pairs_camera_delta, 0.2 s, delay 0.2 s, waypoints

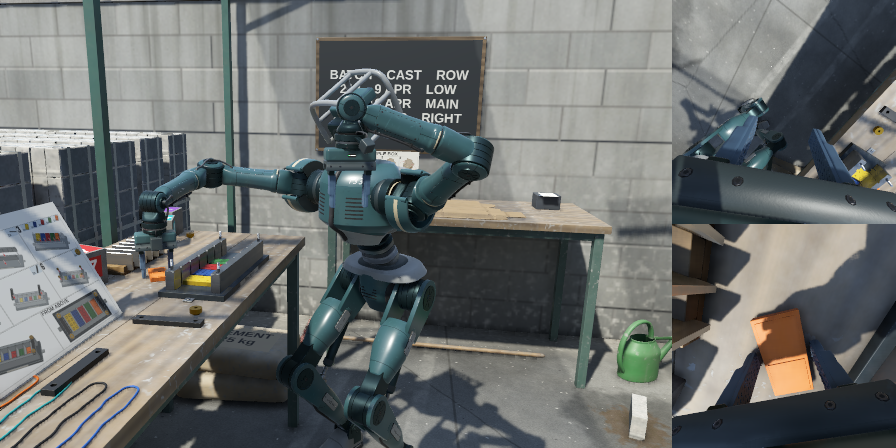R -519 141 1502, -2 98 22, 92 -7 39, 62. L 29 -50 1170, -2 98 22, -98 2 -18, 64. Base. Camera 475, 2 -98 -21

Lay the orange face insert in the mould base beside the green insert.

R: position x=+0 y=+0 z=+0 rotation rx=-0.1 ry=+0.9 rz=+0.2 grip=-23 | L: position x=+0 y=+0 z=+0 rotation rx=+0.0 ry=-0.7 rz=-0.3 | base forward=+0 left=+0 turn_left=+0.0
